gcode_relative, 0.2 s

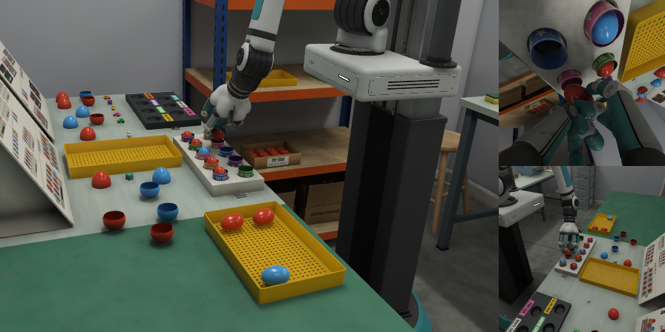R 448 -5 76, 20 -54 -82, 28 -77 57, 20, tips 0 29 98, 22 -6 148, 5 -12 114, -6 -11 115, -22 -6 148. Camera 815 1249 527, -32 -86 -39, -94 33 5

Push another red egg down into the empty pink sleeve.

G91 G1 X-0.5 Y0.2 Z-6.4 A0.0 B0.0 C0.0 S22.3
